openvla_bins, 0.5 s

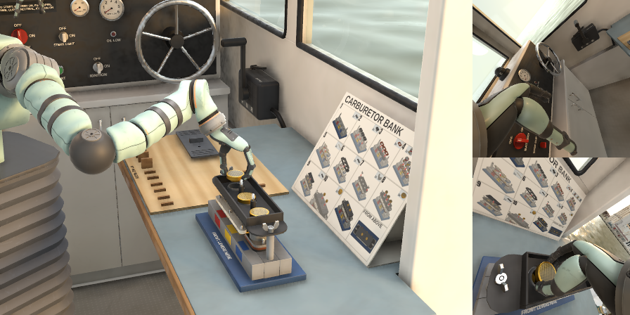R 0 35 1545, -1 92 39, 93 15 -33, 35, tips 13 14 105, 18 62 105, 3 62 105. L -670 -467 2152, 0 92 39, -63 30 -71, 81, tips 13 10 103, 18 -89 104, 3 -89 105. Base. Camera 786, 0 -92 -39

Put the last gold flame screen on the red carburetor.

128 142 133 130 128 128 66 128 128 128 128 128 128 128 128 128 128 128 128 128 128 128 255 128 128 128 128 128 128 128 128 128 128 128 128
